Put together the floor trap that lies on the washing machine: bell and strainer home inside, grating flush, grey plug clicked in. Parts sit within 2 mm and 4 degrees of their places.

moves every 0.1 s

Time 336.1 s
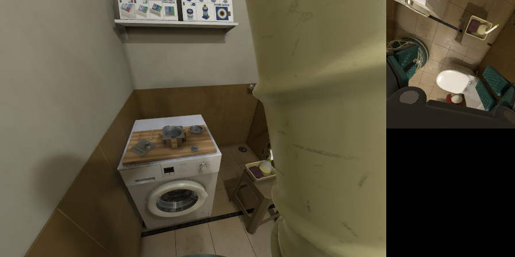C533 R592548376500600501596500530112e511462292

hold
R493502503
R483505508500500500494e497500497
R471508514e501496491
R462511518500500500496e502496490
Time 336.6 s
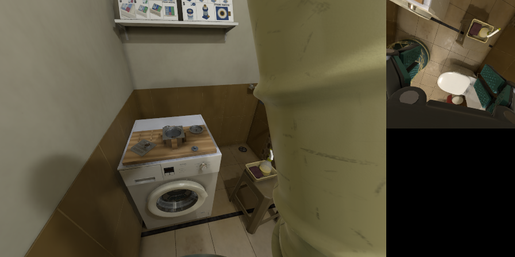C533 R583551380500600500596500530104e511461290

R456513521e500498493
R454514522500500500496e502498495
R453513522e495501500
R454513522501500501496e496501502
R453514522e498502504
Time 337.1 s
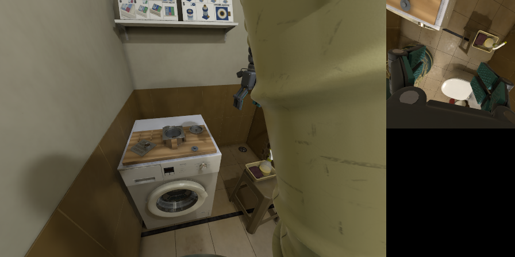C533 R558559392500600500596500529094e509462290

R454514522501500501496e503501505
R454514522e501502507
R454514522500500500496e492507511
R453514523e495507513
R453515523500500501496e499506514
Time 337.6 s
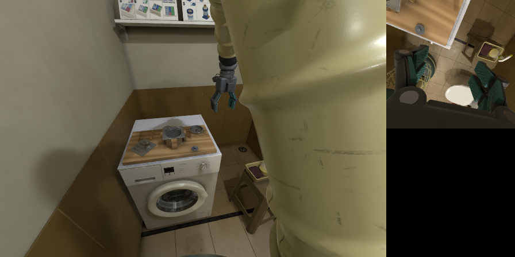C533 R533567404501600500596499529084e507464295

R455513522e496507514
R455514522501500501497e500507516
R454514522e501508517
R454514522500500500496e503509519
R455514522e497512520
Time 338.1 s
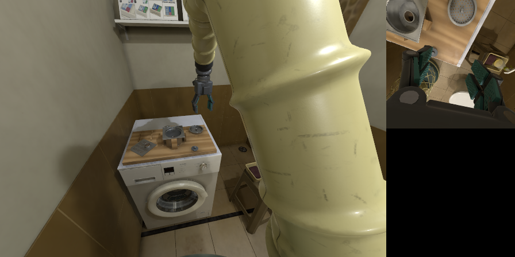C533 R508574416501600499596499529075e505469304

R454515522501500501496e498512522
R454514522e497513522
R455513522501500501496e493517523
R455515522e494519524
R454515522500500500497e499519527
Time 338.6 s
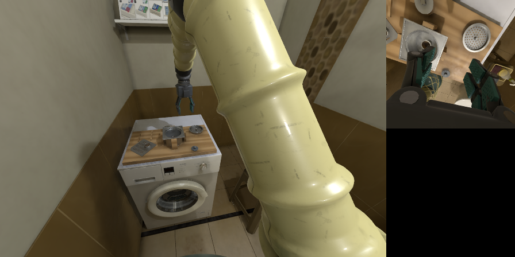C533 R483582428501600500596500529065e502478317

R454514522e494521526
R455514523501500501496e485526523
R455516522e489527525
R455517521e492529527
R464524519e489529524
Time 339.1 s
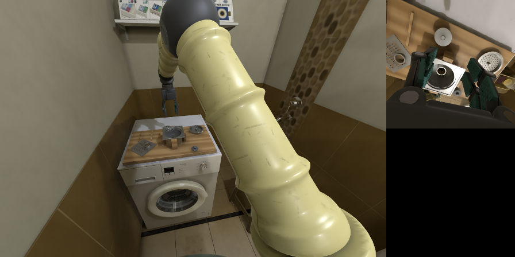C533 R458591439500600499596500529060e497492331

R473535514
R484536508
R493529503501500500497
R500516500501500500497
R501506499
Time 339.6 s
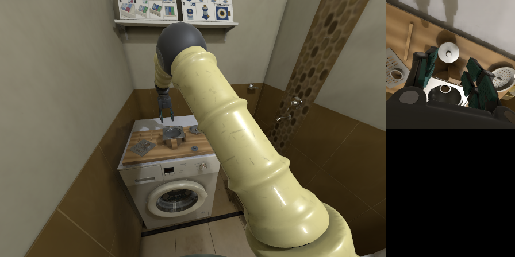C533 R453605442500600500596500529057e492503338

hold
hold
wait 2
R498509500500500500485
R497520500500500500473
R497529500
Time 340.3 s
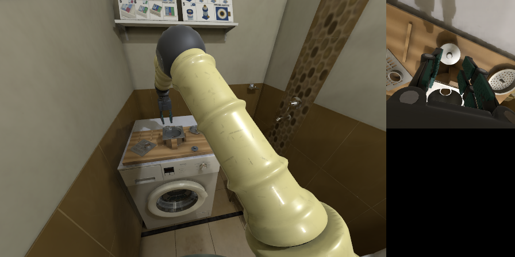C533 R452608442500600500596500529041e491504339

R497529500
R498522500
R499513500
R500506499
hold
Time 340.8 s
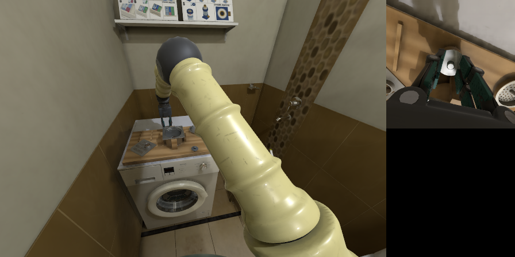C533 R451620442500600500596500529030e490509341

R500499500
R500500500500500500470
R500500500
hold
hold
